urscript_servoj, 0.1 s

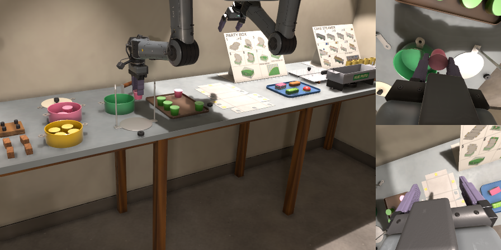R joints -4 1 -1 125 4 -86 -3, 490 -246 1138, 56 0 -83, 0 -100 0, 94. L joints -15 -3 14 103 -19 -88 -78, 332 295 902, 0 -1 -100, -99 -13 0, 43. Torso joints 651. Base. Camera -1246 771 1469, 83 -39 -41, -40 -91 4
servoj([-0.0721, 0.0095, -0.0210, 2.1781, 0.0744, -1.5076, -0.0531]) # right
rq_move(0) # right
servoj([-0.2604, -0.0580, 0.2409, 1.7918, -0.3262, -1.5272, -1.3653]) # left
rq_move(138) # left
set_torso([0.651])
set_base([0.000, 0.000, 0.0000])

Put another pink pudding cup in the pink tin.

servoj([-0.1710, -0.0692, 0.4550, 1.7288, -0.4514, -1.5411, -1.5618]) # left
rq_move(148) # left
